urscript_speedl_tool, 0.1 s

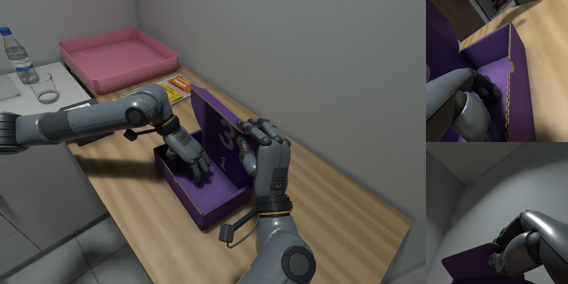R 83 306 347, -37 8 93, 28 -94 19, 0, tips 19 42 123, 24 56 126, 6 53 124, -13 49 121. L -38 532 410, 0 100 0, -89 0 45, 60, tips 16 -9 123, 27 -86 125, 6 -86 124, -16 -86 121. Base. Camera 551, 5 70 71, 100 -8 0

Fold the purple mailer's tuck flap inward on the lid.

speedl(in_tool([0.001, -0.039, 0.002, -0.25, -0.01, -0.85]), a=5) # right
rq_move(255) # right
set_thumb([0.000, 0.000, 0.000]) # right
set_index([0.000, 0.000, 0.000]) # right
set_middle([0.000, 0.000, 0.000]) # right
set_ring([-0.001, -0.014, -0.008]) # right
speedl(in_tool([0.000, 0.000, 0.000, 0.00, 0.00, 0.00]), a=5) # left
rq_move(91) # left
set_thumb([0.000, 0.000, 0.000]) # left
set_index([0.000, 0.000, 0.000]) # left
set_middle([0.000, 0.000, 0.000]) # left
set_ring([0.000, 0.000, 0.000]) # left
set_base([0.000, 0.000, 0.00])
